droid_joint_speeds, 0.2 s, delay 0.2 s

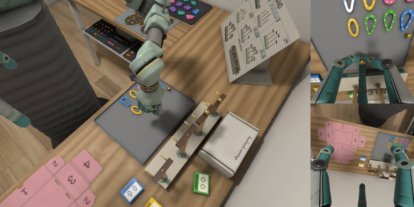R joints 106 10 -84 92 -116 122 132, 452 23 436, 0 0 -100, 0 100 0, 142, tips 0 -82 147, 71 41 147, -71 41 147. L joints 32 50 -45 104 94 -114 30, 430 334 81, 1 1 -100, -69 73 0, 12, tips 0 14 147, 12 -7 147, -12 -7 147. Torso joints 496. Base. Camera 742 191 690, -46 23 -86, 50 87 -3

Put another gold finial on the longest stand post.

[0.00, 0.00, 0.00, 0.00, 0.00, 0.00, 0.00, 0.00, 0.000, 0.000, 0.000, 0.000, 0.000, 0.000, 0.000, 0.000, 0.000, 0.63, -0.12, -0.14, -0.35, 0.55, -0.44, 0.23, 1.00, 0.000, 0.000, 0.000, 0.000, 0.000, 0.000, 0.000, 0.000, 0.000, -0.001, 0.000, 0.000, 0.00]
